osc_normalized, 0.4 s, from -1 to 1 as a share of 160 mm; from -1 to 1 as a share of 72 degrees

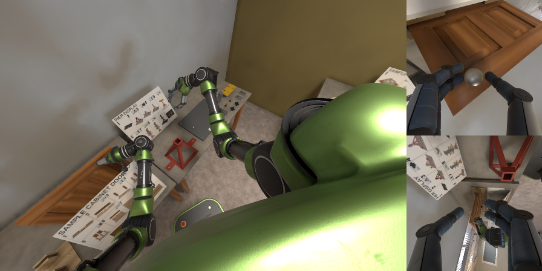R 676 -161 372, -1 63 -77, -91 -33 -27, 36, tips 0 -27 146, 12 26 146, -12 26 147. L 553 273 285, 35 71 -61, -31 70 64, 37, tips 0 28 146, 12 -27 147, -12 -26 147. Base. Camera 95 -34 960, 45 -25 -86, -48 -88 0

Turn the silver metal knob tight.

[0.000, 0.000, 0.000, 0.000, 0.000, 0.000, 0.43, 0.000, 0.000, 0.000, 0.000, 0.000, 0.000, 0.000, 0.000, 0.000, -0.006, 0.014, -0.006, -0.466, -0.211, 0.002, 0.39, 0.000, -0.003, -0.006, 0.000, 0.001, -0.006, 0.000, 0.004, -0.006, 0.000, 0.000, 0.000]
